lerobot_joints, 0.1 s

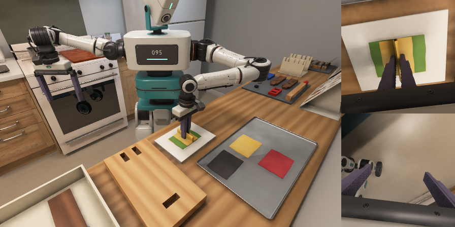R joints 15 104 0 121 109 -96 30, 316 -409 197, 0 0 -100, 0 -100 0, 128. L joints 86 40 -95 119 -97 85 -57, 372 136 33, 0 0 -100, 69 -72 0, 10. Torso joints 336. Base. Camera 1004 86 565, -84 -2 -55, -2 100 -1
{"right_j1.pos": 15.3, "right_j2.pos": 103.6, "right_j3.pos": 0.1, "right_j4.pos": 120.9, "right_j5.pos": 109.5, "right_j6.pos": -96.4, "right_j7.pos": 30.1, "right_grip.pos": 100, "left_j1.pos": 85.9, "left_j2.pos": 40.2, "left_j3.pos": -95.0, "left_j4.pos": 119.4, "left_j5.pos": -96.5, "left_j6.pos": 84.8, "left_j7.pos": -56.5, "left_grip.pos": 8, "t1.pos": 335.5, "forward.pos": 0.0, "left.pos": 0.0, "turn_left.pos": 0.0}

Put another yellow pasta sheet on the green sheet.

{"right_j1.pos": 14.9, "right_j2.pos": 103.7, "right_j3.pos": 0.6, "right_j4.pos": 120.8, "right_j5.pos": 109.6, "right_j6.pos": -96.4, "right_j7.pos": 30.1, "right_grip.pos": 100, "left_j1.pos": 85.7, "left_j2.pos": 40.3, "left_j3.pos": -95.3, "left_j4.pos": 119.4, "left_j5.pos": -96.9, "left_j6.pos": 84.5, "left_j7.pos": -56.5, "left_grip.pos": 33, "t1.pos": 335.1, "forward.pos": 0.0, "left.pos": 0.0, "turn_left.pos": 0.0}
